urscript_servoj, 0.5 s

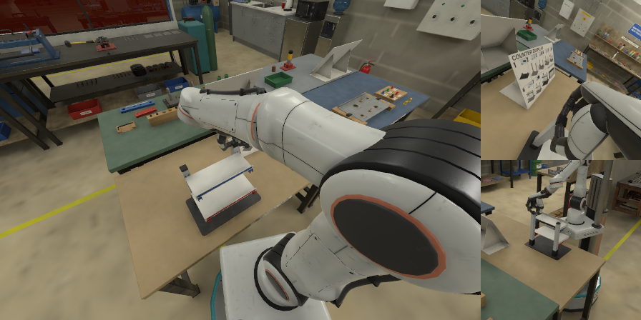R joints -26 -7 119 -65 83 88, 510 68 269, 12 4 -99, 37 -93 1, 7, tips 25 47 154, 25 88 156, 9 64 90, -14 60 80, -31 60 72. Torso joints 493. Base. Head -11 49. Camera 17 142 756, 64 -13 -76, -20 -98 0
servoj([-0.4607, -0.1242, 2.0727, -1.1314, 1.4542, 1.5313])
rq_move(241)
set_thumb([0.025, 0.047, 0.154])
set_index([0.025, 0.088, 0.156])
set_middle([0.009, 0.064, 0.090])
set_ring([-0.014, 0.060, 0.080])
set_little([-0.031, 0.060, 0.072])
set_torso([0.493])
set_base([0.000, 0.000, 0.0000])
set_head([-0.1984, 0.8601])

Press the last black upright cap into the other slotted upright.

servoj([-0.4608, -0.1301, 2.0589, -1.1341, 1.4732, 1.5109])
rq_move(255)
set_thumb([0.026, 0.056, 0.151])
set_index([0.027, 0.079, 0.152])
set_ring([-0.014, 0.060, 0.079])
